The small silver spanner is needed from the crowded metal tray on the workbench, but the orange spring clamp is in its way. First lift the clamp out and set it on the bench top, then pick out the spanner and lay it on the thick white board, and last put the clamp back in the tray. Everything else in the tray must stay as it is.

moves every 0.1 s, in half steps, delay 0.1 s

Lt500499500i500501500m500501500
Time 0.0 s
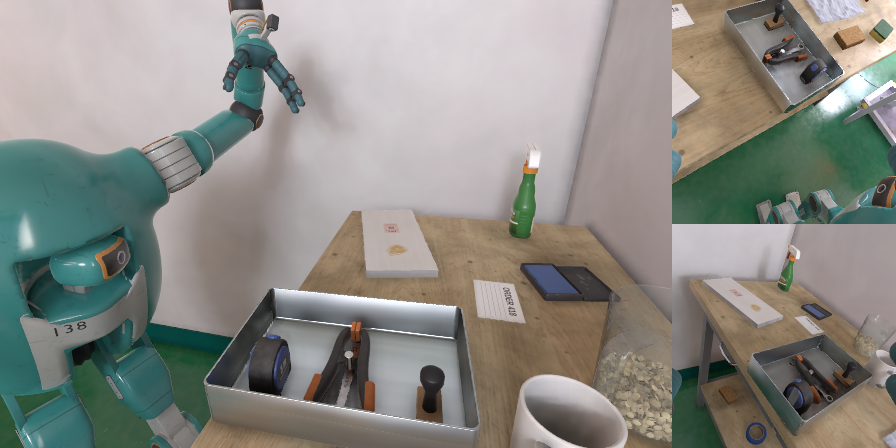C522 R408520334580529552560465428126t500425646i512574647m488574647e348568267 L464510437521574436424471442126t500575645i512426647m488426647e434527516

L503504493500502500500t500491500i500509500m500509500
L509512482502506498500t500488500i500512500m500512500
L517524462504510497500t500489500i500511500m500511500
L525536442503514495500t500492500i500511500m500511500
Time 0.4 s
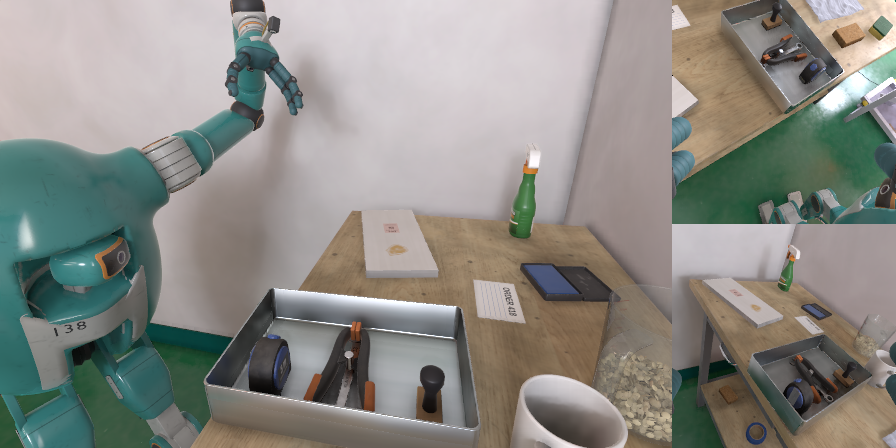C522 R408520334580529552560465428126t500425646i512574647m488574647e348568267 L465512434520574435422472444112t500565646i512436647m488436647e435526516

L530548426505520493500t500494500i500511500m500511500
L533554422507522494500t500494500i500511500m500511500
L534554419507522493500t500494500i500511500m500511500
L534556419505522493500t500493500i500510500m500510500
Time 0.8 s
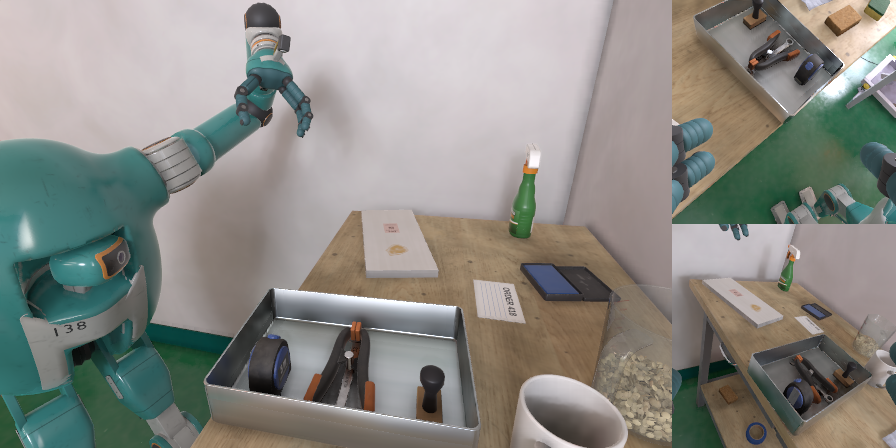C522 R408520334580529552560465428126t500425646i512574647m488574647e348568267 L471523417513576437413478456091t500557646i512449647m488449647e442523512

L533556420505522493500t500492500i500504500m500504500
L533556420507522493500t500492500i500504500m500504500
L534556417507524493500t500492500
L536556417507524493500t500496500i500507500m500507500
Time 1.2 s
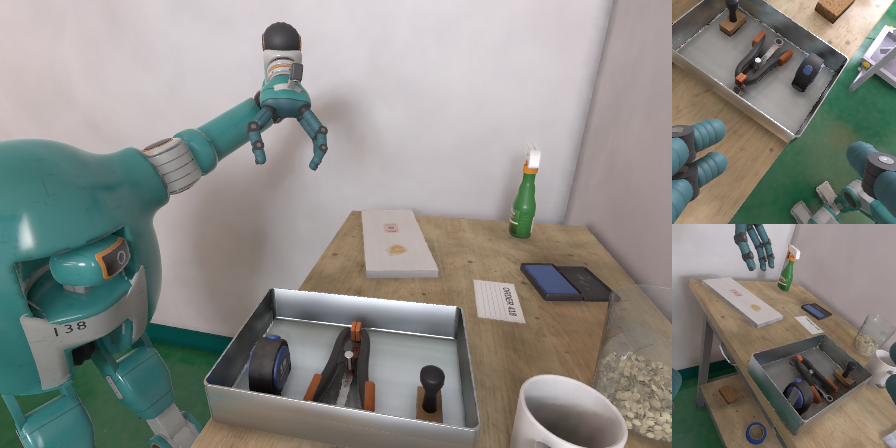C522 R408520334580529552559465428126t500425646i512574647m488574647e348568267 L479536400506579439406484471075t500548646i512456647m488456647e455520503

L536554419507524493500t500500499i500501500m500501500
L534554417509524492500i500501500m500501500
L534554417509526492500t500498500i500498500m500498500e560502416
L534554417509526492500e554504413
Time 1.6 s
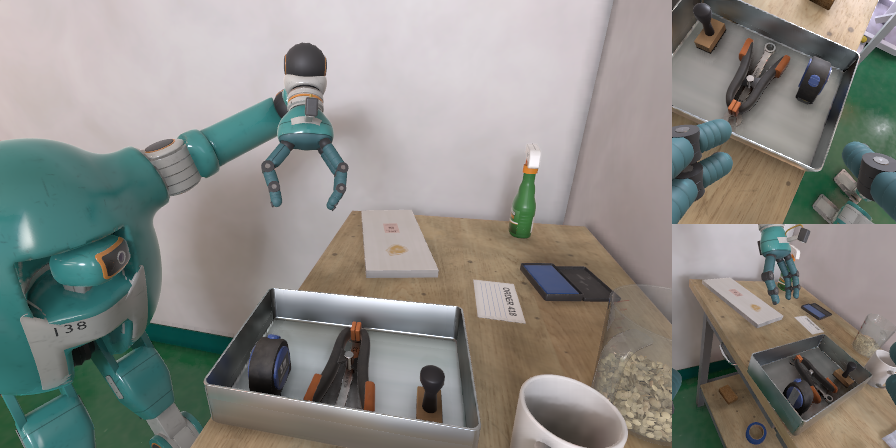C522 R408520334580529552559465428126t500425646i512574647m488574647e348568267 L486548381498582443401490489070t500546645i512459647m488459647e470520487

L534554417506524491500
L533560420507524493500t500499500
L531562424507524493500
L530566428507522493500
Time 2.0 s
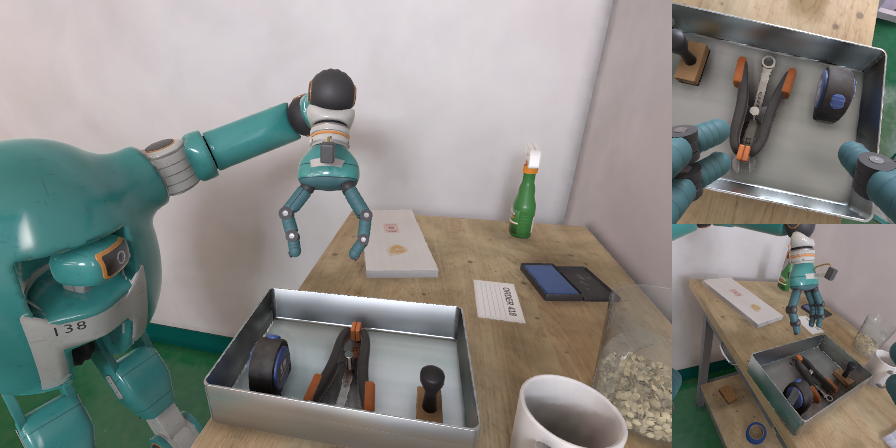C522 R408520334580529552559465428126t500425646i512574647m488574647e348568267 L493561364492586449400496509068t500543646i512458647m488458647e481523468

L526572437505518493500
L521576451505514495500
L514566469503510495500
L507546486
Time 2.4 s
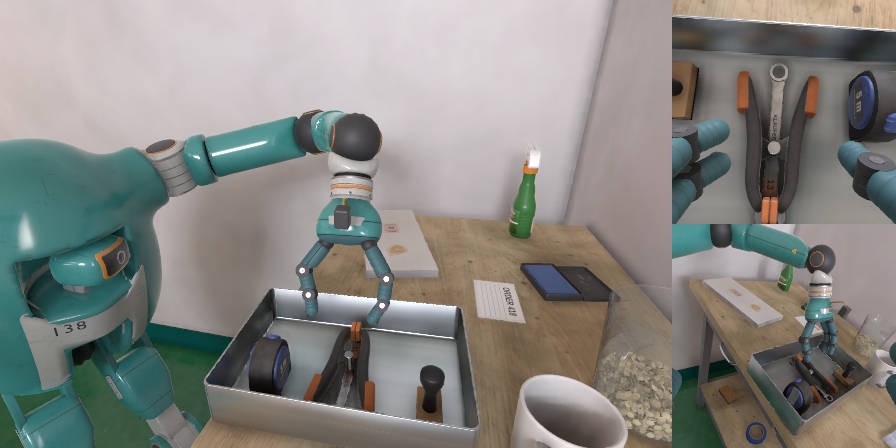C522 R408520334580529552559465428126t500425646i512574647m488574647e348568267 L498578351489588455403499522068t500543646i512458647m488458647e487531451

L502526498
hold
hold
L500502500
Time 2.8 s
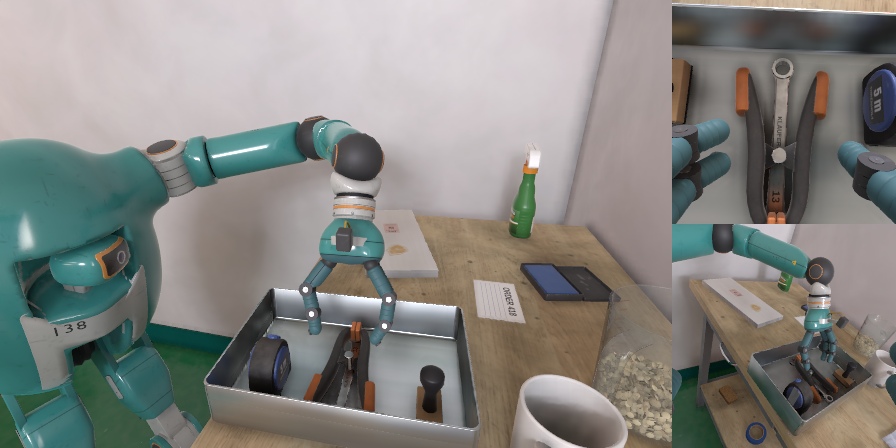C522 R408520334580529552559465428126t500425646i512574647m488574647e348568267 L499582350489588454403500523068t500543646i512458647m488458647e488534449

L502514500
L504530499e502506498
L504544499
L504548499
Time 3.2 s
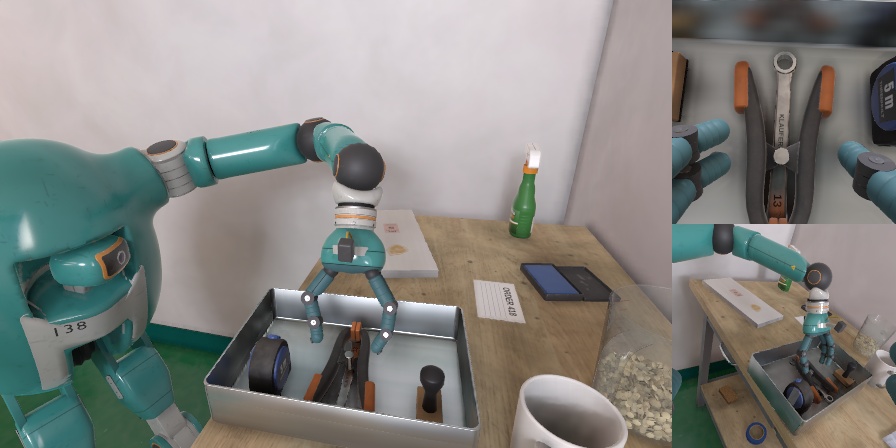C522 R408520334580529552560465428126t500425646i512574647m488574647e348568267 L499587350489588455403500523068t500543646i512458647m488458647e488535449

L502542500
L500530500
L500514500
hold
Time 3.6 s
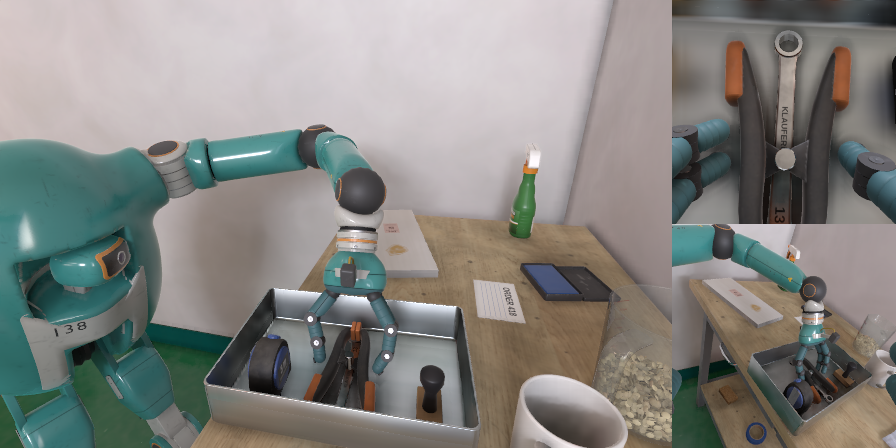C522 R408520334580529552560465428126t500425646i512574647m488574647e348568267 L500595350489588454403500523068t500543646i512458647m488458647e488538449

hold
Lt500496500i500504500m500504500
Lt500495500i500505500m500505500
Lt500495500
Lt500495500i500505500m500505500
Lt500495500i500505500m500505500
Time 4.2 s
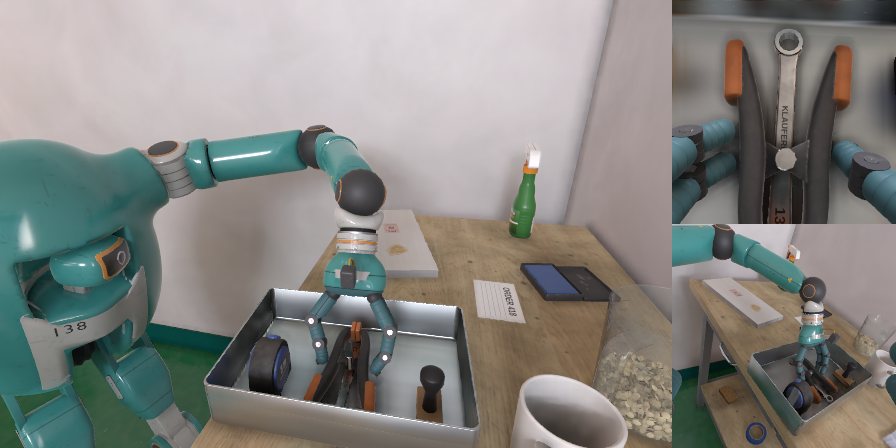C522 R408520334580529552560465428126t500425646i512574647m488574647e348568267 L500595350489588454403500523060t500539646i512462647m488462647e488538449

Lt500495500i500505500m500505500
Lt500500499i500501500m500505500
Lt500496499i500503499m500503499
Lt500489498i500508499m500507499
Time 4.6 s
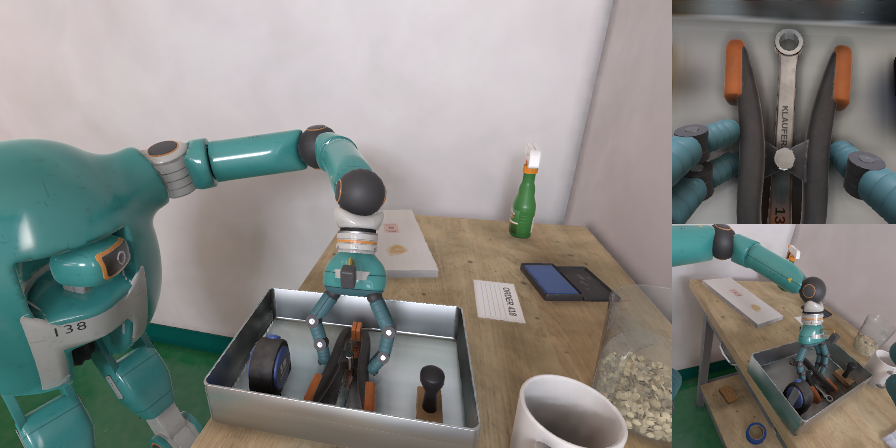C522 R408520334580529552560465428126t500425646i512574647m488574647e348568267 L500595350489588454403500523055t500537646i512465647m488466647e488538449

Lt500482497i500512498m500511498
Lt500482496i500513497m500512497
Lt500482496i500514497m500514497
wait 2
L500488500
L500472502
L501450504
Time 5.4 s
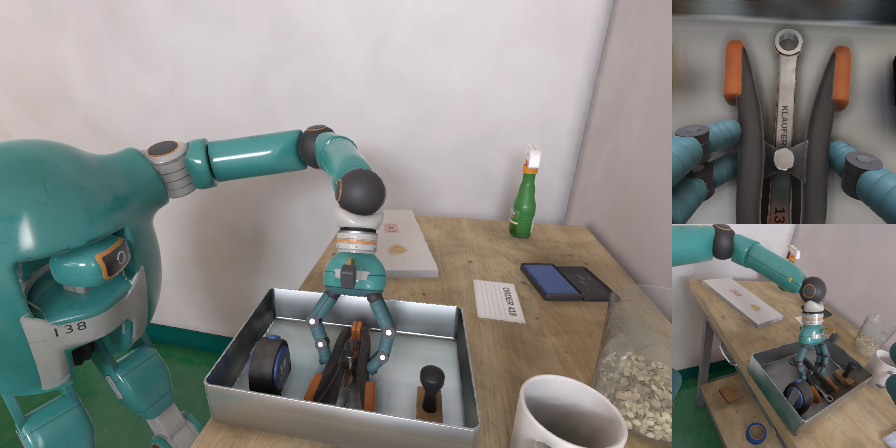C522 R408520334580529552560465428126t500425646i512574647m488574647e348568267 L500594350489588454403500523051t500535645i512466647m488467647e488538449

L503432505
L509422514500496500500
L515422523500492500500e491462518
L513446522500490500500
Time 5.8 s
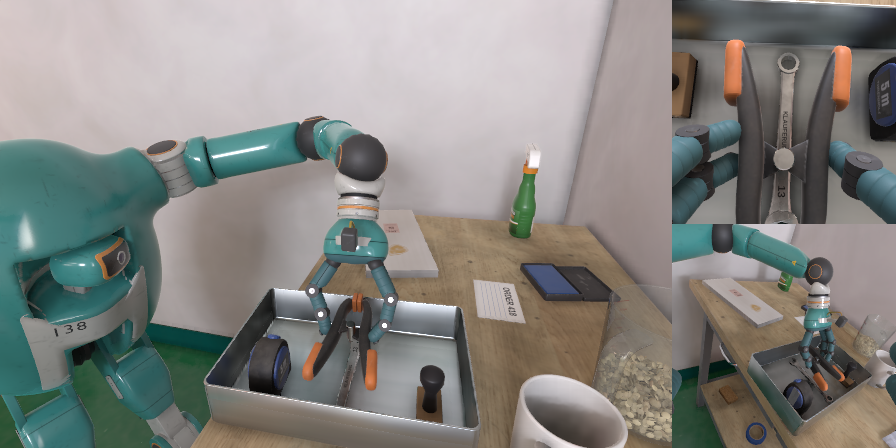C522 R408520334580529552560465428126t500425646i512574647m488574647e348568267 L501580352490588454402500522051t500535645i512466647m488467647e487533451

L509470516498490500500
L504490507500494500500
hold
L500500500500500500500
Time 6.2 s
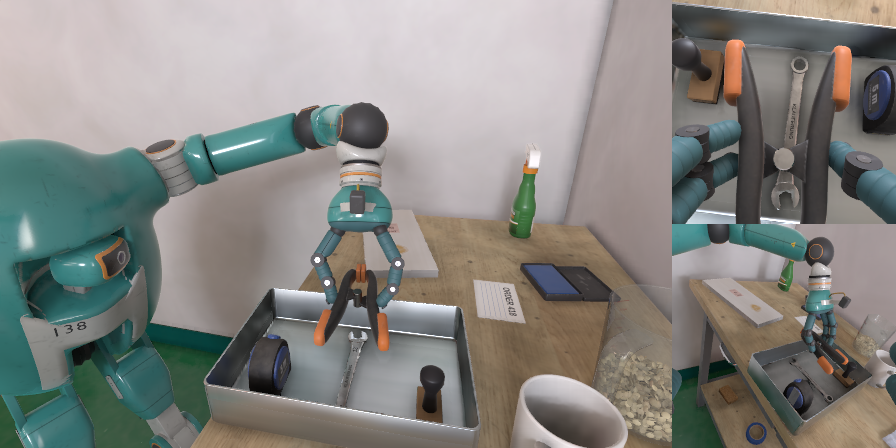C522 R408520334580529552560465428126t500425646i512574647m488574647e348568267 L503572355493588453401500515051t500535645i512466647m488467647e486529454

hold
L500498502500498500500
L503494505500494500500
L509486513498488500500
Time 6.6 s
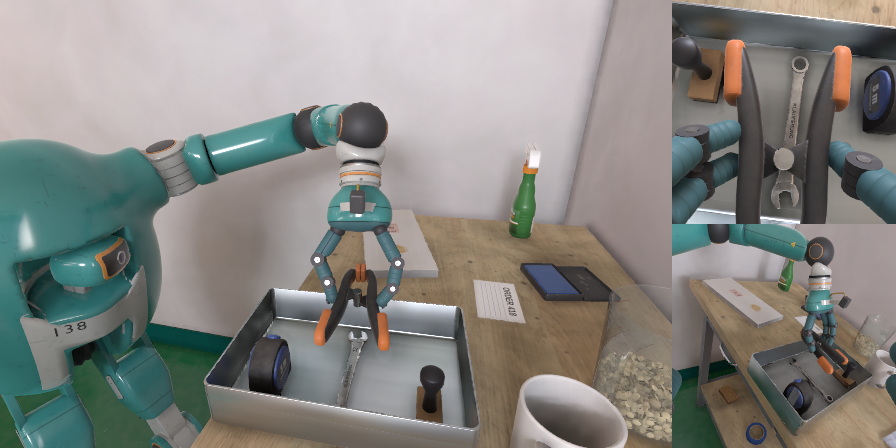C522 R408520334580529552560465428126t500425646i512574647m488574647e348568267 L503572355493588453401500515051t500535645i512466647m488467647e486529454

L515478525498480498500
L522474538498470498500
L528476547498464500500
L531482551498464500500
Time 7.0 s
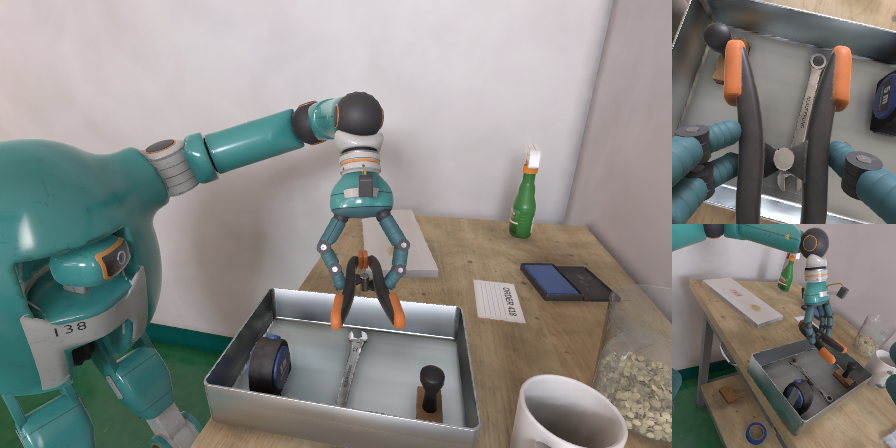C522 R408520334580529552560465428126t500425646i512574647m488574647e348568267 L506569359500588452400501503051t500535645i512466647m488467647e484526460

L533488552498464498500
L534494554498462498500
L534500554498462500500
L534504554498462500500
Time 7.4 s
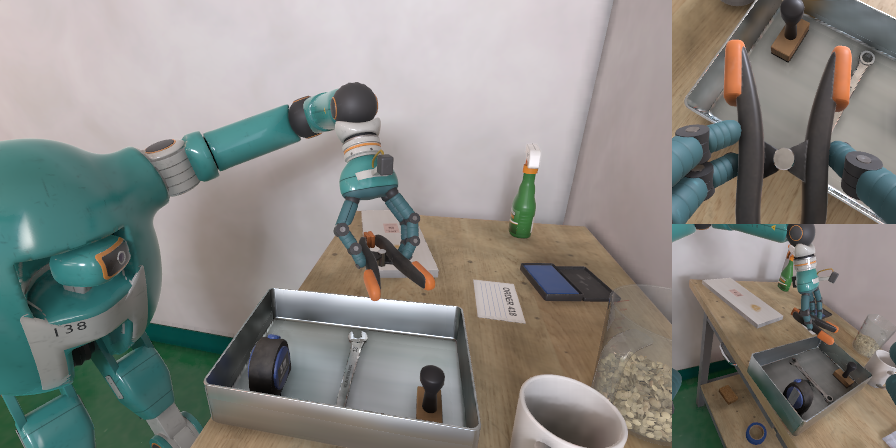C522 R408520334580529552560465428126t500425646i512574647m488574647e348568267 L514565372516587453404501471051t500535645i512466647m488467647e481524470

L533510552498462498500e481492537
L533514552498462498500
L530520549498464498500
L530532545498464500500
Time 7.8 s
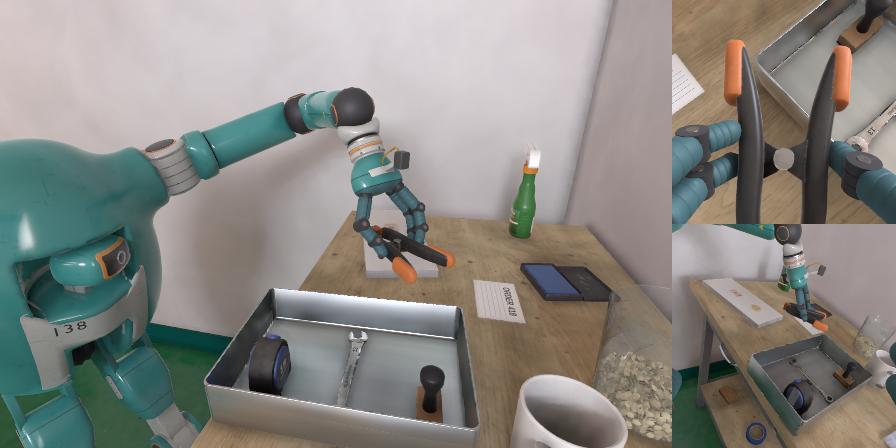C522 R408520334580529552560465428126t500425646i512574647m488574647e348568267 L522567384529586458417501444051t500535645i512466647m488467647e477523478

L529548541498462500500
L523562534498466498500
L515580523500478498500
L509590514500490500500
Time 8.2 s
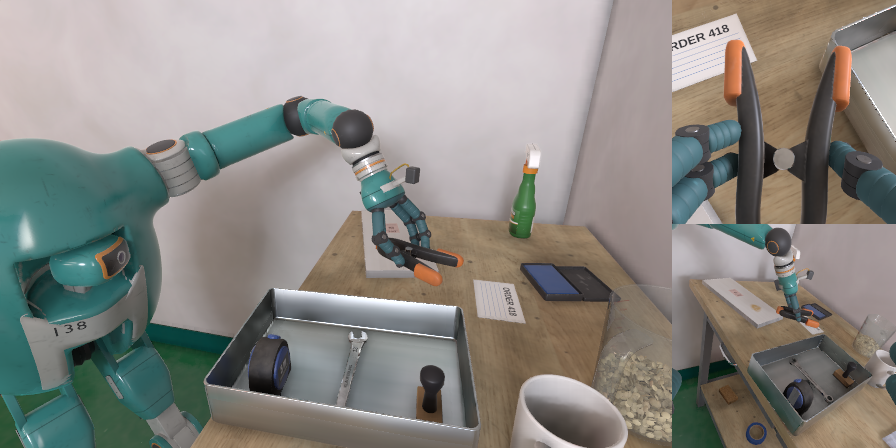C522 R408520334580529552560465428126t500425646i512574647m488574647e348568267 L528578393540585466435500424051t500535645i512466647m488467647e475526482

L503578505
L500556502
L500534498
L500522498
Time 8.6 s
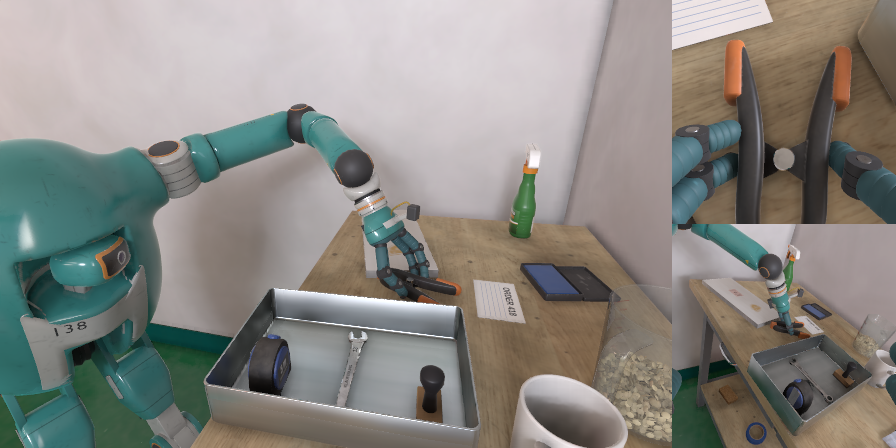C522 R408520334580529552560465428126t500425646i512574647m488574647e348568267 L530594396542585468439500421051t500535645i512466647m488467647e477530482

L500510500
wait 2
L500502500
L500506500
L500500500
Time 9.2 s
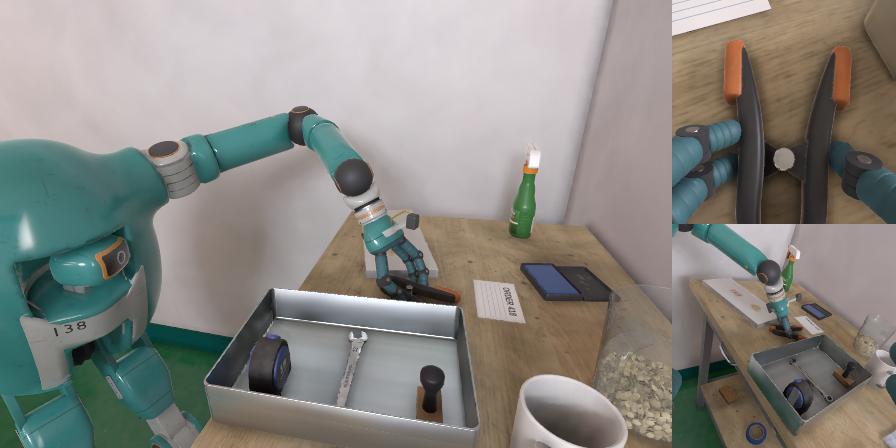C522 R408520334580529552560465428126t500425646i512574647m488574647e348568267 L530597395542585468439500421051t500535645i512466647m488467646e477531482

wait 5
Lt500483496i500513498m500512498
Lt500492498i500506499m500506499
Lt500501500i500499500m500499500
Lt500502500i500498500m500498500
Lt500502500i500497500m500497500
Lt500503500i500496500m500496500
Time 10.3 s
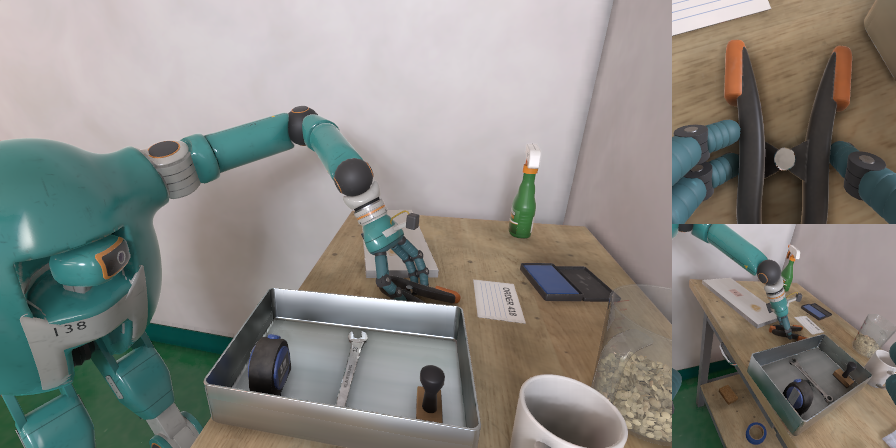C522 R408520334580529552560465428126t500425646i512574647m488574647e348568267 L530597395542585468439500421055t500537646i512465647m488466646e477531482

Lt500504500i500496500m500494500
hold
Li500498500m500497500
hold
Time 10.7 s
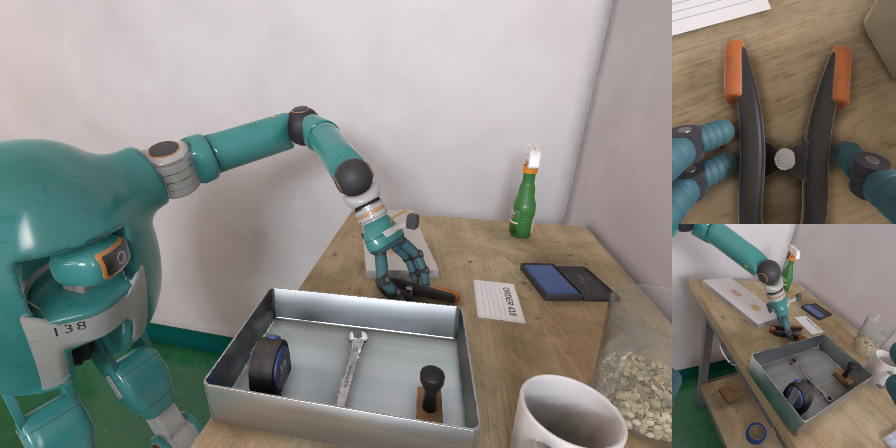C522 R408520334580529552560465428126t500425646i512574647m488574647e348568267 L530597395542585468439500421063t500541645i512461647m488461646e477531482

hold
L500492500
L500476500
L500454500
L498436500
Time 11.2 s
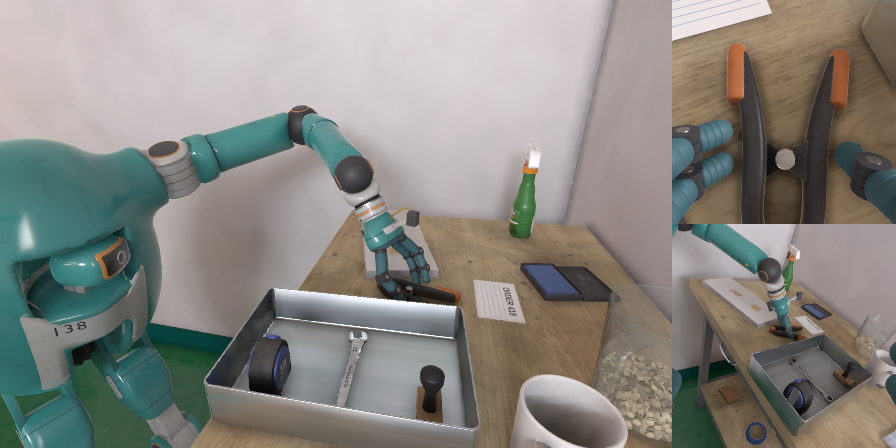C522 R408520334580529552560465428126t500425646i512574647m488574647e348568267 L530595395542585468439500421064t500541645i512460647m488460646e477530482

L498436500
L500454500
L502472500
hold
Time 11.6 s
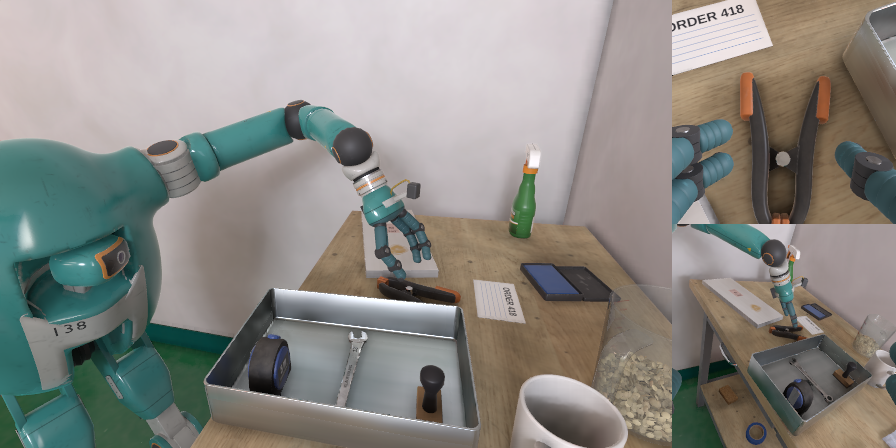C522 R408520334580529552560465428126t500425646i512574647m488574647e348568267 L529582395542585468439500421064t500541645i512460647m488460646e475527483

L500498500
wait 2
Lt500503501i500497501m500497501
Lt500512502i500489502m500489502
Lt500523502i500482502m500482502
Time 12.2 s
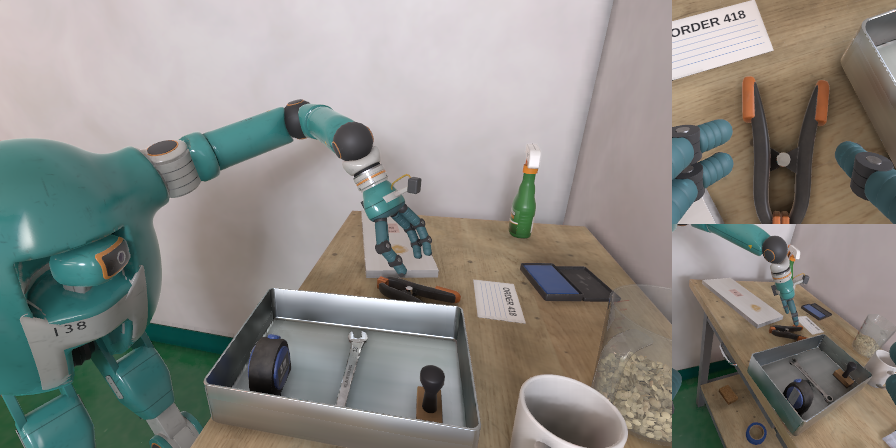C522 R408520334580529552560465428126t500425646i512574647m488574647e348568267 L530581395542585468439500421066t500542646i512459647m488459647e475527483

Lt500527500i500473500m500473500
Lt500521498i500480499m500480499
Li500485498m500485498
Lt500505498i500493498m500493498
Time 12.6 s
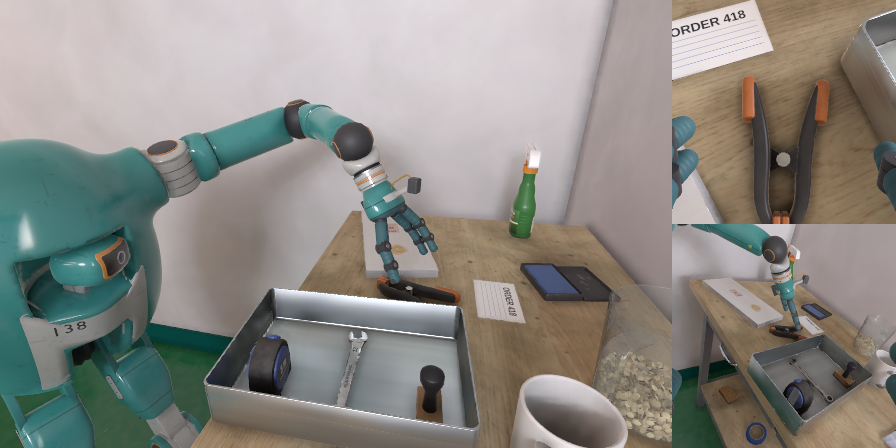C522 R408520334580529552560465428126t500425646i512574647m488574647e348568267 L530581395542585468439500421120t500570647i512433648m488433648e475527483

hold
Lt500501499i500500499m500499499
L500492498t500489500i500509500m500509500
L497478496t500487500i500512500m500512500
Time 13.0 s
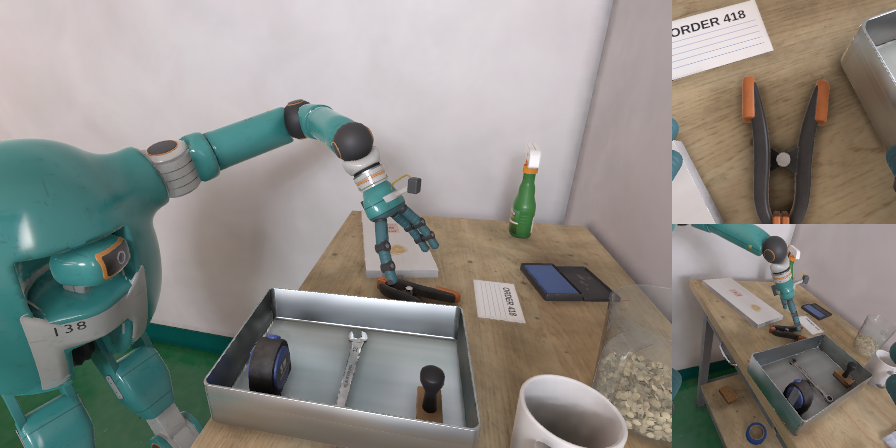C522 R408520334580529552560465428126t500425646i512574647m488574647e348568267 L530581395542585468439500421126t500574645i512427647m488427647e475527483

L491464486t500488500i500511500m500511500
L482458473t500492500i500511500m500511500
L476462462502504500500t500494500i500511500m500511500
L470470453504510501500t500495500i500511500m500511500
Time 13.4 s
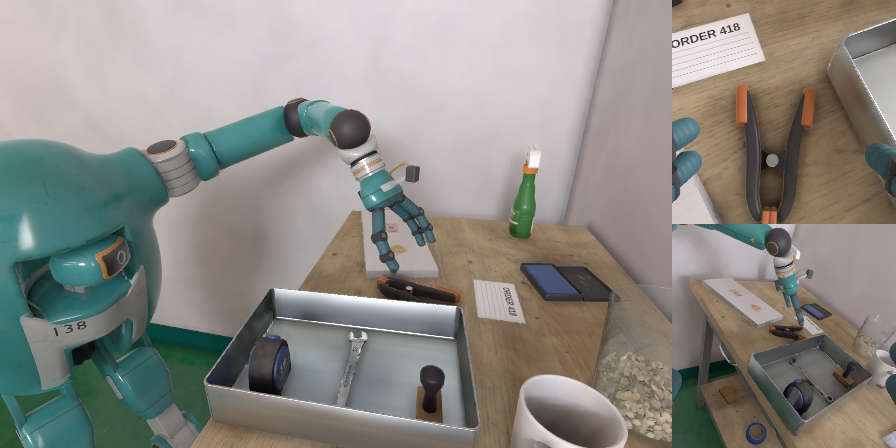C522 R408520334580529552560465428126t500425646i512574647m488574647e348568267 L528574392542585468439500421102t500560646i512441647m488441647e476526481

L470480451509518504500t500495500i500511500m500511500e516488460
L470488453513526505500t500494500i500511496m500511496
L472492453515530505500t500492500i500511491m500511491
L473496457516532507500t500491499i500513484m500513484
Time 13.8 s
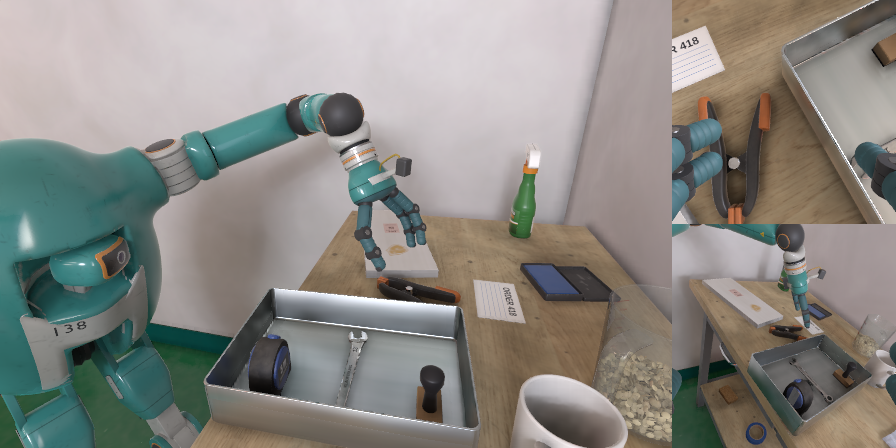C522 R408520334580529552560465428126t500425646i512574647m488574647e348568267 L521569382535588468429503430081t500553646i512455646m488455646e480524472

L475496456516532507500t500491496i500511488m500511488
L475498456516532507500t500491492i500510493m500511493
L475500456516532507500t500491489i500510498m500510498
L472502455515532505500t500489487i500506499m500506499
